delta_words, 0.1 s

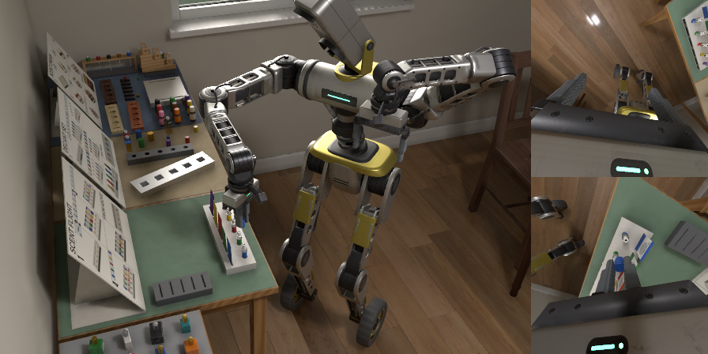R -62 1074 1235, 0 100 1, -56 1 -83, 17. L 293 825 1227, 0 100 0, -85 0 53, 110. Base. Camera 2015, 0 60 80, 100 0 0

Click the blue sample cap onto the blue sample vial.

R right 5 down 13 near 23 tipnear 1 close 17 L right 0 B500500500
